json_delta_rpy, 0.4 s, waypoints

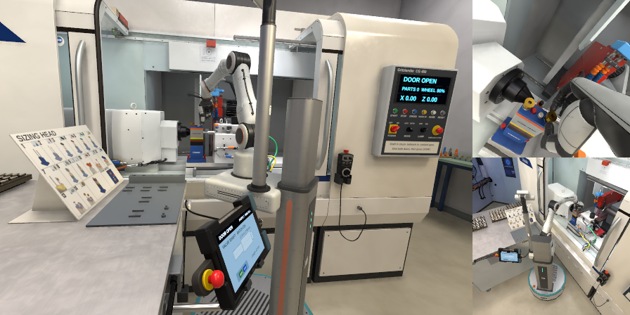R 647 -381 1167, 5 -2 -100, 65 -76 5, 16, tips 23 39 155, 26 89 158, 9 63 98, -14 59 87, -30 58 79. Base. Camera -393 911 1273, 49 -85 -20, -86 -51 4

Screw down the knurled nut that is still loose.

{"arm": {"position": {"x": -0.1, "y": 0.2, "z": 0.5}, "grip": 0.03, "thumb": {"thumb_x": -15.7, "thumb_y": 8.4, "thumb_z": -1.0}, "index": {"index_x": 13.7, "index_y": -7.2, "index_z": -0.9}, "middle": {"middle_x": 0.0, "middle_y": 0.0, "middle_z": -0.8}, "ring": {"ring_x": -0.2, "ring_y": 0.9, "ring_z": -0.8}, "little": {"little_x": 0.9, "little_y": 0.1, "little_z": -0.8}}, "base": {"forward": -0.2, "left": 0.2, "turn_left": 0.0}}
